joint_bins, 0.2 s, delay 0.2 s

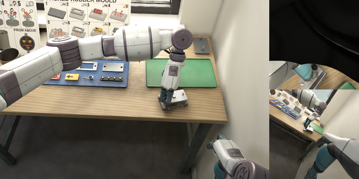R joints 92 12 -65 82 78 -71 -21, 739 198 175, 0 0 -100, 14 99 0, 119, tips 21 -14 152, 30 130 154, 6 130 155. L joints 62 60 -29 72 100 -102 -98, 640 559 67, -2 2 -100, 19 98 1, 27, tips 21 -34 153, 34 -81 154, 9 -82 154. Torso joints 471. Base. Camera 475 -55 916, 3 61 -79, 100 -4 1

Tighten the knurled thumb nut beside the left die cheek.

128 128 128 128 128 128 128 255 128 128 128 128 128 128 128 128 128 97 147 140 154 129 185 193 61 128 128 128 128 128 128 128 128 128 128 128 128 128
